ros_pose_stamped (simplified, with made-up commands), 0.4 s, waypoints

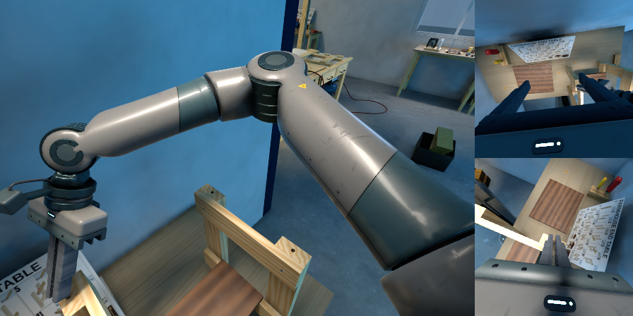R 405 216 493, -35 36 -86, 70 71 1, 6. L 470 400 724, 0 0 -100, 51 -86 0, 128. Base. Head -18 37. Camera 138 -24 923, 75 -25 -61, -31 -95 0
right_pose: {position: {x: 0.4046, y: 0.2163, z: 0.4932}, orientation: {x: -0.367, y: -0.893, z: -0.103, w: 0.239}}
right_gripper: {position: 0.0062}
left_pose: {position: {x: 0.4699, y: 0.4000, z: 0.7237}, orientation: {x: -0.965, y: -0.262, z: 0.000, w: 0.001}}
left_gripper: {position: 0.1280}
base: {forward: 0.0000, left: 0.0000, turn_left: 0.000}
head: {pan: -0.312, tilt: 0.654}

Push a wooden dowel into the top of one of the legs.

right_pose: {position: {x: 0.4053, y: 0.2157, z: 0.4860}, orientation: {x: -0.367, y: -0.894, z: -0.102, w: 0.238}}
right_gripper: {position: 0.0000}
left_pose: {position: {x: 0.4699, y: 0.4004, z: 0.7236}, orientation: {x: -0.965, y: -0.262, z: 0.000, w: 0.001}}
base: {forward: -0.0001, left: 0.0001, turn_left: 0.000}
head: {pan: -0.310, tilt: 0.655}
